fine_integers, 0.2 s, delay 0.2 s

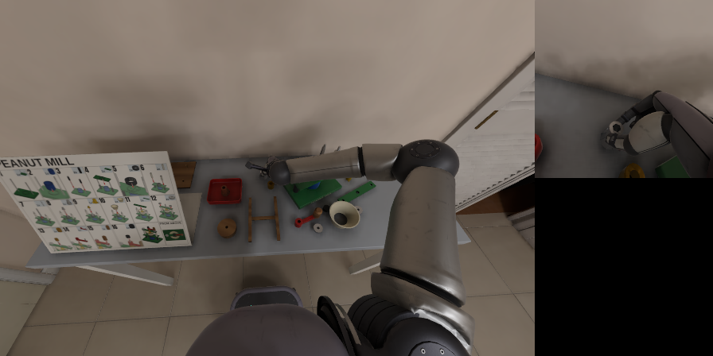R 547 -19 34, 18 43 -89, 92 -40 0, 7, tips 13 24 105, 13 51 105, 5 37 62, -9 34 55. Base. Head -4 54. Camera 124 -6 574, 59 -4 -81, -7 -100 0
54661,-1948,3424,-23608,-15418,-5787,726,1281,2397,10472,1295,5112,10548,505,3654,6212,-853,3368,5529,0,0,0,-663,9419

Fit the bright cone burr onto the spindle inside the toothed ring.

54640,-1976,4516,-23606,-15420,-5788,0,1377,3974,9990,1487,3658,10073,508,3659,5791,-853,3369,5201,-4,-2,0,-663,9419
